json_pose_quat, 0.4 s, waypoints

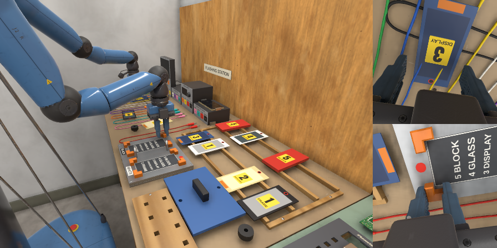R 497 -106 24, 0 0 -100, -99 13 0, 23. L 591 480 24, 0 0 -100, 11 -99 0, 78. Base. Camera 196 -800 405, 46 78 -42, 85 -52 -2
{"right": {"position": [0.497, -0.106, 0.024], "rotation": [0.001, 0.659, -0.752, 0.000], "gripper": 0.023}, "left": {"position": [0.591, 0.480, 0.024], "rotation": [0.002, 0.998, 0.055, -0.002], "gripper": 0.078}, "base": [0.000, 0.000, 0.000]}

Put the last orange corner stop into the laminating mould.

{"right": {"position": [0.496, -0.106, 0.017], "rotation": [0.001, 0.661, -0.750, 0.000], "gripper": 0.012}, "left": {"position": [0.591, 0.479, 0.024]}}
